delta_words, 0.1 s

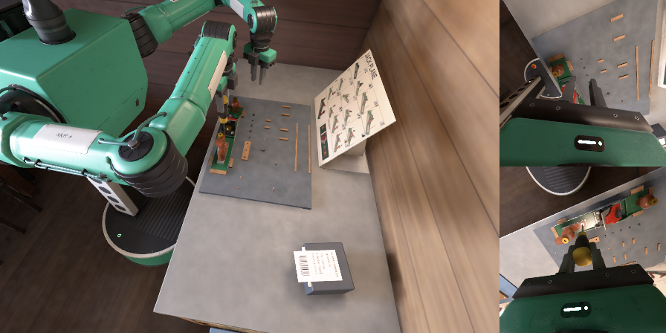R -65 491 603, 0 100 0, 33 0 95, 28. L 53 522 800, 0 100 0, 78 0 -62, 27. Base. Camera 716, 3 81 59, 100 -4 0

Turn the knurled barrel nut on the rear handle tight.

R down 1 cw 2 close 28 B500500500
